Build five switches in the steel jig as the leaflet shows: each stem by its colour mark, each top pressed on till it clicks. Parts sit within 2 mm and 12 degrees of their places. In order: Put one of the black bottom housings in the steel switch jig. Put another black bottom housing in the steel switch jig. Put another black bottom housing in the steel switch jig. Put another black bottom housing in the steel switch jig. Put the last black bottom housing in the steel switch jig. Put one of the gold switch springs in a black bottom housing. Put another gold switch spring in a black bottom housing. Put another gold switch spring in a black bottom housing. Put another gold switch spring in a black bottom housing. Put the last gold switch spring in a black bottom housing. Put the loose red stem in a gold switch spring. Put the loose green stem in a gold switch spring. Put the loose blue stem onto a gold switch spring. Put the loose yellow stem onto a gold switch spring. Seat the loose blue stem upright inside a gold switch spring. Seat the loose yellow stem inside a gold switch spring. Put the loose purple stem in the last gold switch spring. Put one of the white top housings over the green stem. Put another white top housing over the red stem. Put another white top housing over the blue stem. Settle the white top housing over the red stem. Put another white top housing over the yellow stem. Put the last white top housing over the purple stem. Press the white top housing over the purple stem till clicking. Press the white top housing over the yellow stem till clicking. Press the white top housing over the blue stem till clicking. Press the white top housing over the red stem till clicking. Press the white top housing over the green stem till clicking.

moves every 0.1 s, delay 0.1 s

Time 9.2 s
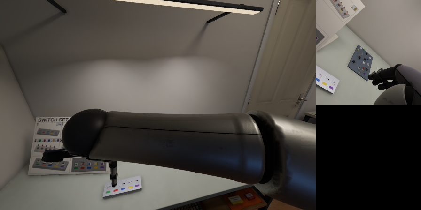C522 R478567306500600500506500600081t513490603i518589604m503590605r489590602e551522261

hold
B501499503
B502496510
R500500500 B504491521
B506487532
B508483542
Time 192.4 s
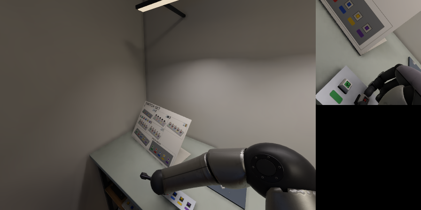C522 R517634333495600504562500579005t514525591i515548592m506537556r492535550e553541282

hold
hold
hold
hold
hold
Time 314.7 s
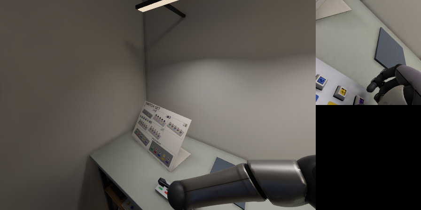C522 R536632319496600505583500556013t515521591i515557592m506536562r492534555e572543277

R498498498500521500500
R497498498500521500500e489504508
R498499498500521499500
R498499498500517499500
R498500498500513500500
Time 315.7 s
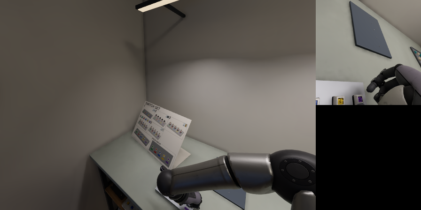C522 R535631318499600506599500515013t515521591i515557592m506536562r492534555e564544281

Rt500505500
Ri501494500
Rt500503500i501494500
hold
Rt500502500
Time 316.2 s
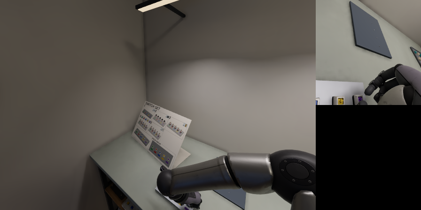C522 R535631318499600506599500515004t515526591i515550592m506536562r492534555e564544281

Rt500502500
Rt500502500
Rt500499499i500499499
Rt500504497i501495497m500500499r500500499
R500500499t500502500i500501500m499500500r500500501
R500502499
R500505500i499503501m500500501r500500501
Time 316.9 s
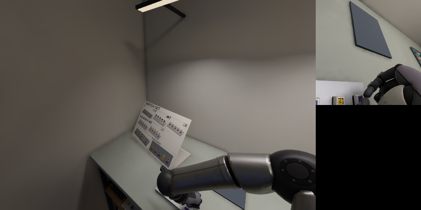C522 R535631318499600506599500515000t515530590i516546591m505536562r492534555e564544281

R500507500
R500508500
R500510499
R499512499e500509506
R499515499
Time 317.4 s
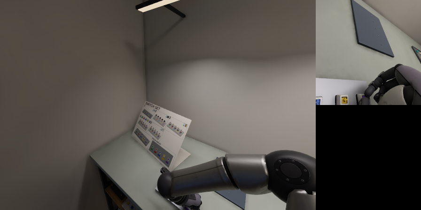C522 R535634318499600507599500515000t515531590i515548591m505536563r492534556e564545282

R500518500t500501500
R500518500t501508497i501492497m500500498r500500498
R500515500t501510497i501490497m500500497
R501507500r500500497
R500500500t501509498m500500497
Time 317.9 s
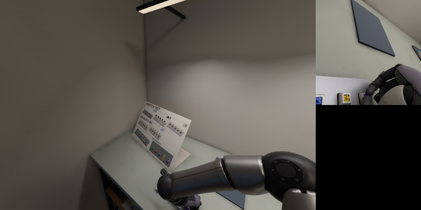C521 R535635319500600508599499515000t515532586i516548588m505536561r492534554e564547285

R500499500t502510497i502490497r500500498
hold
Rt502512495i502489494m500500498r500501498
Rt502512494
Rr500501498
